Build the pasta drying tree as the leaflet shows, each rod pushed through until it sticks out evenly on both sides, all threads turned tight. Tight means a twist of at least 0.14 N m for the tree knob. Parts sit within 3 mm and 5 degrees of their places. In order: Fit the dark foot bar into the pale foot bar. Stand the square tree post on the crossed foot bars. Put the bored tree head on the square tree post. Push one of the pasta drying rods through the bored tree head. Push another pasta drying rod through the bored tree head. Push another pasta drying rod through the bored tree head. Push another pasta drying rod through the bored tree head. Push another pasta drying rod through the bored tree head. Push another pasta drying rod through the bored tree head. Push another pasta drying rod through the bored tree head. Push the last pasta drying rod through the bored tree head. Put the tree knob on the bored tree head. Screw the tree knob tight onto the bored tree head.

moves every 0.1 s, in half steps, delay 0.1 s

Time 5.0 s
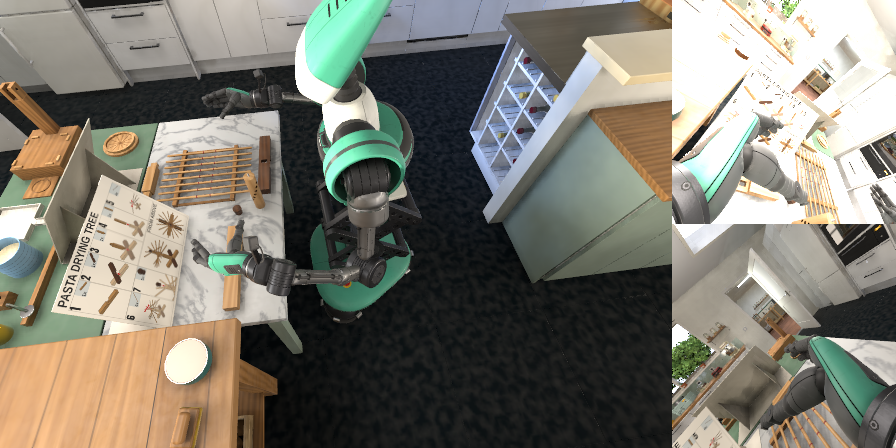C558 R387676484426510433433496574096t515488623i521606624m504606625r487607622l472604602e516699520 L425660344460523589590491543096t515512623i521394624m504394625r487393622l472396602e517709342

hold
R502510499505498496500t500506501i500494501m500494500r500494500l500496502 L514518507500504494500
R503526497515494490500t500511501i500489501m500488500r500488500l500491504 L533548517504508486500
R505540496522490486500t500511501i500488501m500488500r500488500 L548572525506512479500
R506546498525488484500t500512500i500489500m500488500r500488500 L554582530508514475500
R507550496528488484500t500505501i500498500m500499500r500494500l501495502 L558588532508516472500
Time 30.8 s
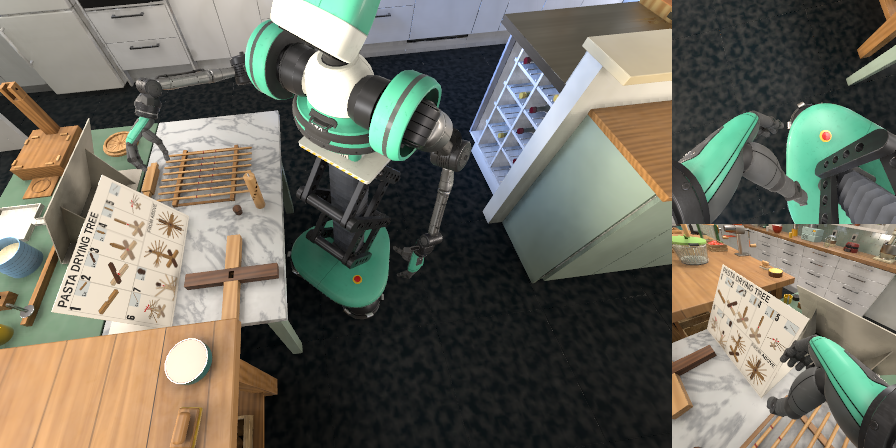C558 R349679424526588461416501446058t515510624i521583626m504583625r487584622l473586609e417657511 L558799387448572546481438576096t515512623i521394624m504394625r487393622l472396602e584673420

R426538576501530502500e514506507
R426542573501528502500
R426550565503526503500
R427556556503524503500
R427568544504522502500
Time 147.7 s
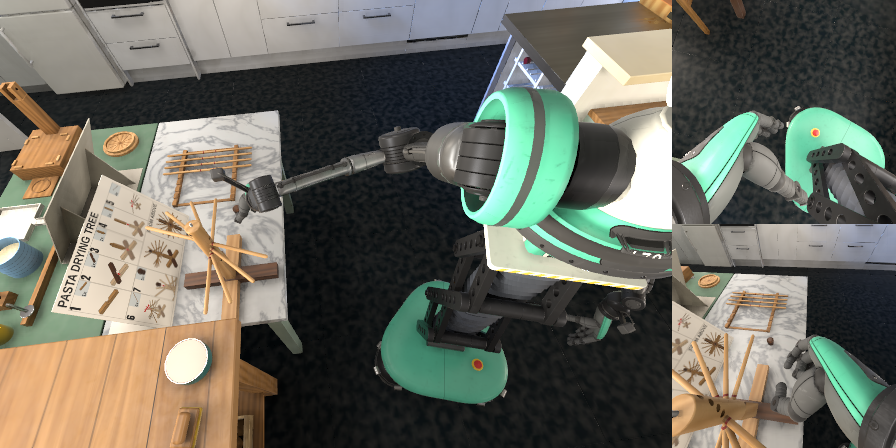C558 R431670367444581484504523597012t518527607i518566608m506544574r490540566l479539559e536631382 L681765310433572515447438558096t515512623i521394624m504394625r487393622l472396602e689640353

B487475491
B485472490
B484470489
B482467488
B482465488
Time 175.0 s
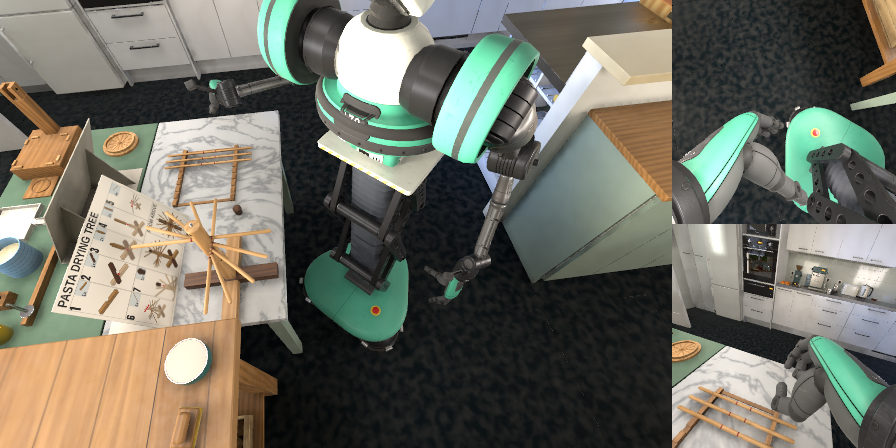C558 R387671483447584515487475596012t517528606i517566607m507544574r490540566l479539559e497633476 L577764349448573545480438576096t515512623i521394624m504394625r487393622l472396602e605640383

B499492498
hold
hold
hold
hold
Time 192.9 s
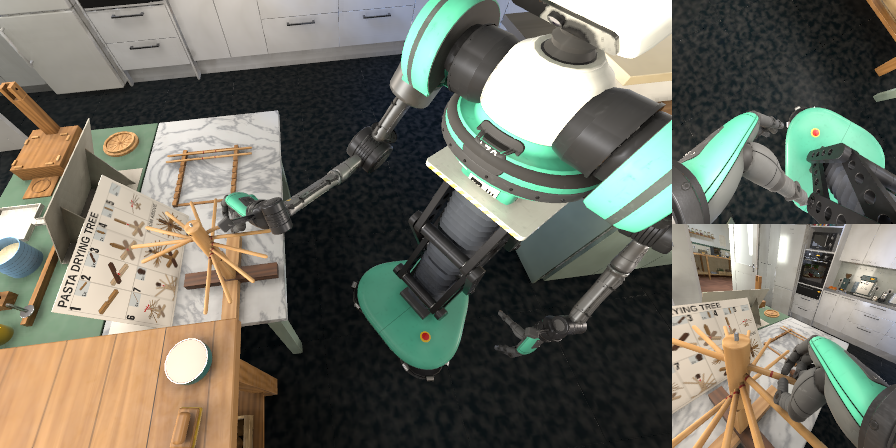C558 R425671357448585495452476584000t517535606i519555609m507544568r490541561l478540555e520650401 L628764308462572558502438579096t515512623i521394624m504394625r487393622l472396602e664640334

R470500480500500500500e476484481
R480500486
R487500490
R493500495
hold
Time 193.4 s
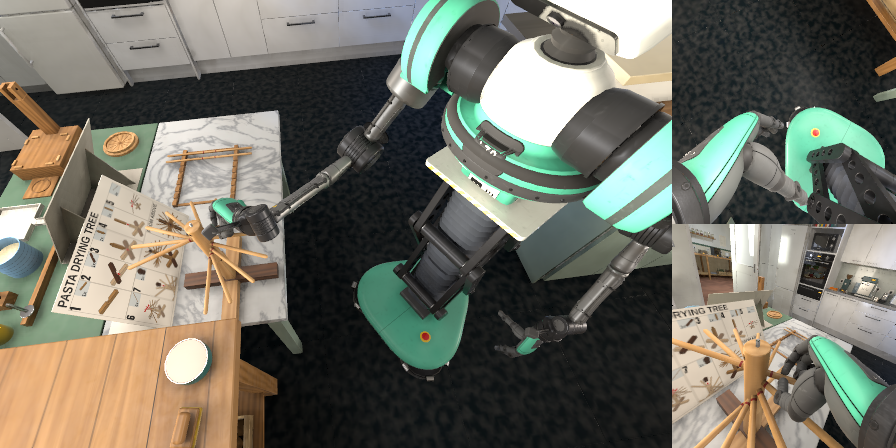C558 R418671354448585495452476584000t517535606i519555609m507544568r490541561l478540555e513646397 L628764308462572558502438579096t515512623i521394624m504394625r487393622l472396602e664640334

R500500500
R500502500
hold
hold
hold
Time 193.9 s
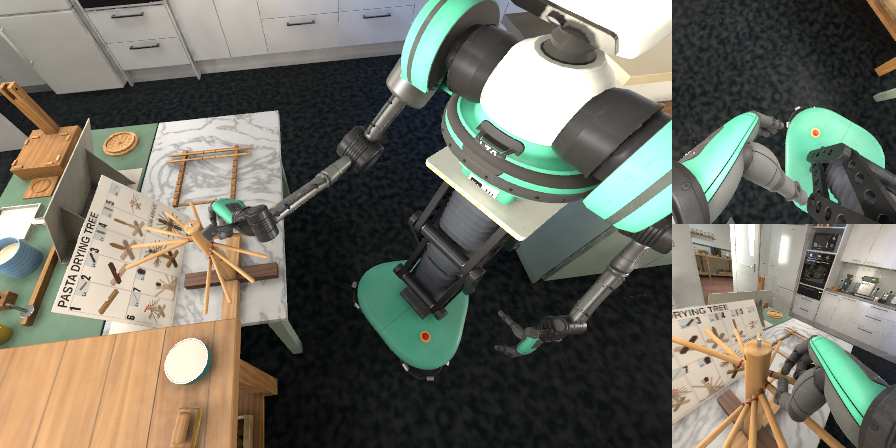C558 R418671354448585495452476584000t517535606i519555609m507544568r490541561l478540555e513646397 L628764308462572558502438579096t515512623i521394624m504394625r487393622l472396602e664640334

Rt500501499i500498499
Rt499500500i500499500
Rt500499500i500501500
Rt500498500i500502500
Rt500497500i499503500
Rt500497500i499504500
Rt500493501i499509499m500500502r500500502l500500501
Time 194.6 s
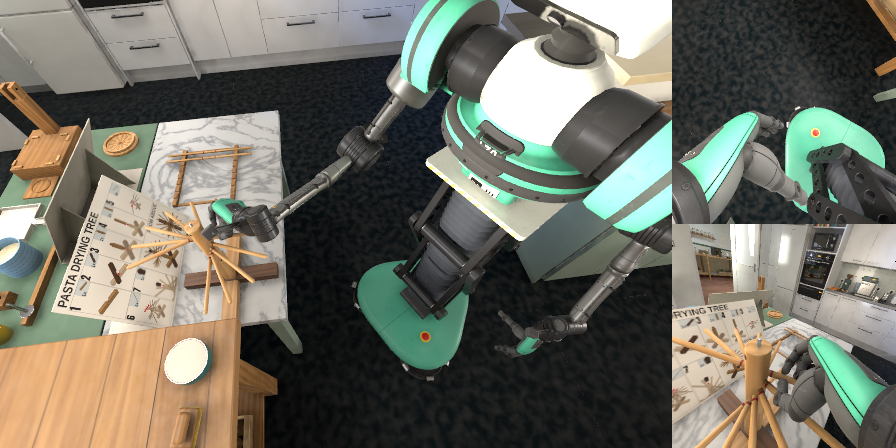C558 R418671354448585495452476584002t517533606i518556609m507544569r490541561l478540555e513646397 L628764308462572558502438579096t515512623i521394624m504394625r487393622l472396602e664640334

Rt500496500l501499503
Rt500499500
Rm500500504r500500502l501499503
Rr500500502
hold
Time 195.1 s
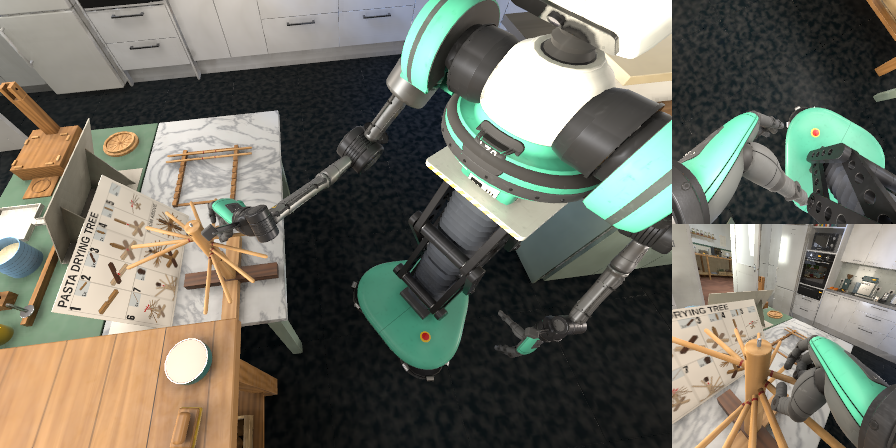C558 R418671354448585495452476584011t517529607i517565608m507544571r490541563l479539558e513646397 L628764308462572558502438579096t515512623i521394624m504394625r487393622l472396602e664640334

Rr500499501
Rr500499501
hold
R507490502t500499500i500501500
R518472503
R529458512
R535456526500502500500
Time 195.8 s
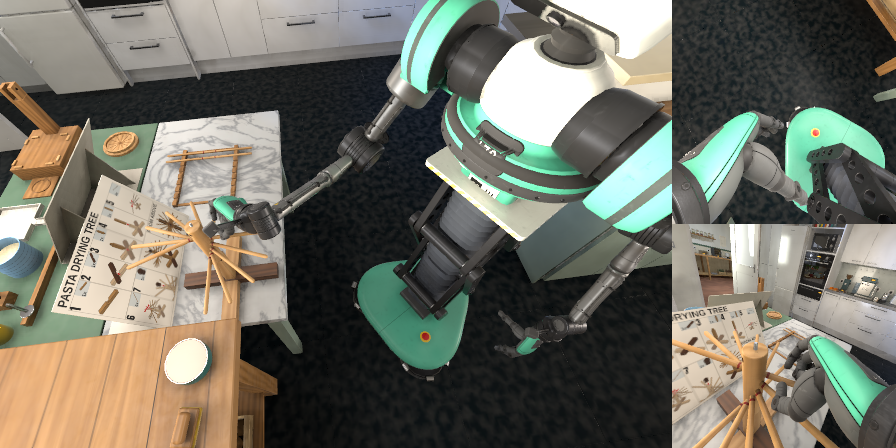C558 R420668354448585495452476584012t517528606i517566608m507544574r490540566l479539559e514646398 L628764308462572558502438579096t515512623i521394624m504394625r487393622l472396602e664640334

R537464547500506500500
R538476570500510500500
R540488587502512499500
R541496599503514500500e531514571
R542504603501514502500e536512577
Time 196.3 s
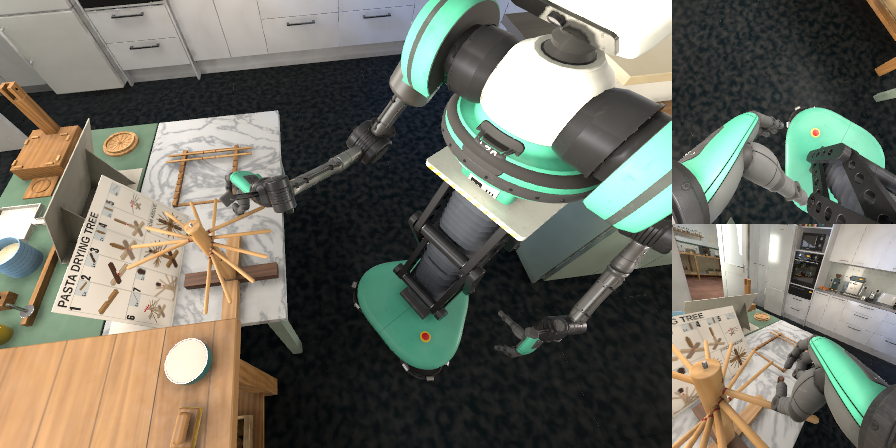C558 R431661370448585498458476587012t517528606i517566608m507544574r490540566l479539559e520650408 L628764308462572558502438579096t515512623i521394624m504394625r487393622l472396602e664640334

R541510604500514500500e542508577
R540516603500514500500
R541520601503514500500
R541524601503514500500
R540528600500514500500e558494566
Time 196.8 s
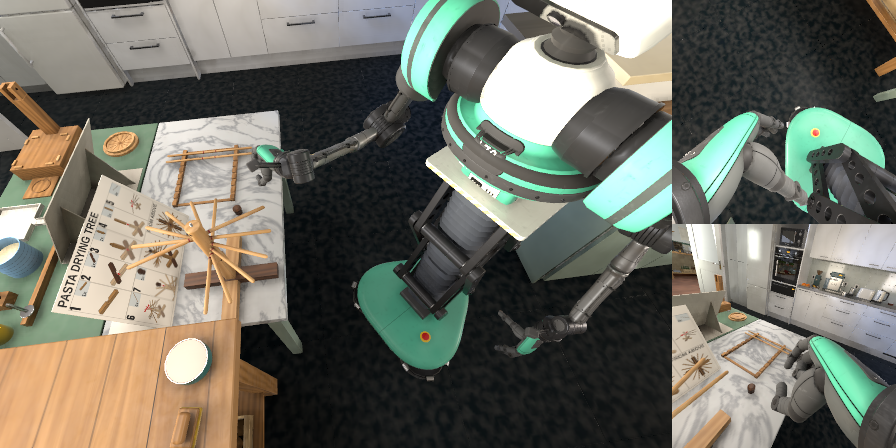C558 R442664396447585505468475591012t517528606i517566608m507544574r490540566l479539559e532652427 L628764308462572558502438579096t515512623i521394624m504394625r487393622l472396602e664640334

R539532598500514500500e560488562
R539536595501514502500e563486556
R539540595501514502500e565482549
R538544594502514499500
R538546591502512499500
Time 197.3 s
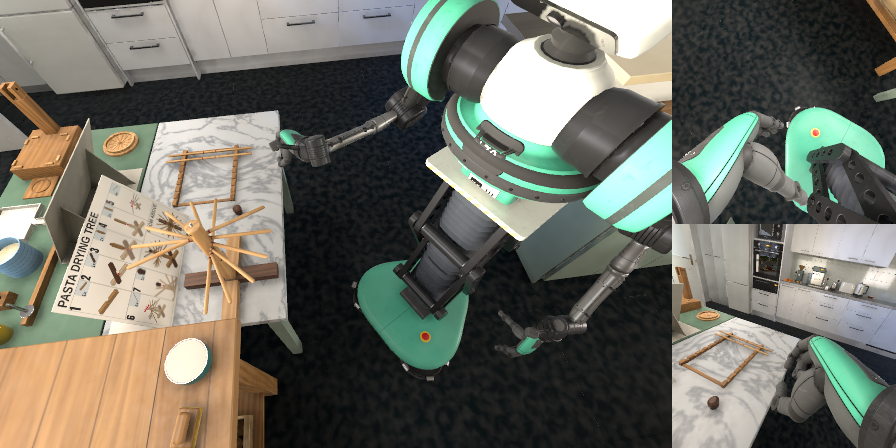C558 R453673421447584511479475595012t517528606i517566608m507544574r490540566l479539559e549649442 L628764308462572558502438579096t515512623i521394624m504394625r487393622l472396602e664640334

R538548591501512502500
R536552590501512502500e556476529
R535556588501512502500e548476525
R533558582500512500500e540478519
R532556575502512499500
